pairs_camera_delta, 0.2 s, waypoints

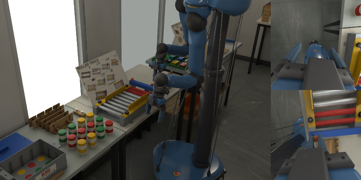R 145 -71 2120, -17 95 25, -85 -26 45, 18. L 106 148 1721, -15 92 37, -63 -38 68, 94. Base. Camera 1081, 2 -88 -47

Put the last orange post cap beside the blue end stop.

R: position x=+16 y=+6 z=-8 rotation rx=-0.4 ry=-2.9 rz=-2.1 grip=-18 | L: position x=+0 y=+0 z=+0 rotation rx=-0.1 ry=+0.3 rz=+0.1 | base forward=+0 left=+0 turn_left=+0.0
